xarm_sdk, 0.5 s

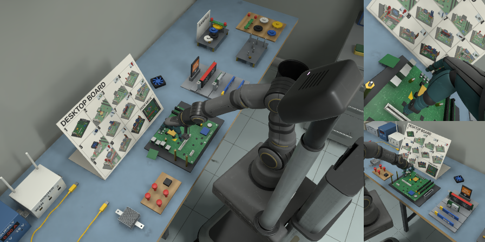R 426 170 74, 0 6 -100, 96 29 2, 58, tips 13 -8 104, 13 89 104, 5 37 63. Base. Camera -167 651 1157, 45 -41 -79, -67 -74 0
arm.set_servo_cartesian([426.5, 170.0, 73.8, 179.0, -3.0, 107.0])
arm.set_gripper_position(616)
arm.move_thumb(13.3, -8.3, 103.8)
arm.move_index(12.9, 88.9, 103.8)
arm.move_middle(5.5, 36.6, 62.6)
base.move(0.0, 0.0, 0.0)

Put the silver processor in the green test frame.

arm.set_servo_cartesian([429.3, 195.6, 76.7, 180.9, -8.9, 108.8])
arm.set_gripper_position(418)
arm.move_thumb(12.5, 6.2, 104.4)
arm.move_index(12.8, 77.5, 105.0)
arm.move_middle(5.5, 36.7, 62.2)
base.move(0.1, 0.1, 0.0)
